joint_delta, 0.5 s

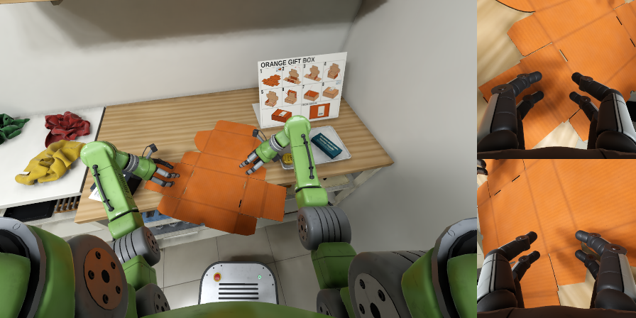R joints -1 -11 76 33 75 -119 81, 521 -43 927, -1 57 -82, 81 -47 -34, 59, tips 18 -38 146, 18 38 146, -18 40 147, -18 -37 146. L joints 32 -17 64 57 92 -142 78, 472 272 923, 18 -55 -81, -75 -61 25, 46, tips 18 31 147, 18 -31 147, -18 -29 147, -18 31 147. Torso joints 748. Base. Head 0 56. Camera 105 0 1583, 56 0 -83, 0 -100 0

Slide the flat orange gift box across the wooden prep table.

R400418544536589472500500i500500500m500498500r500500500 L417608456447378629525501t500500500i500500500m500499500r500500500 T499
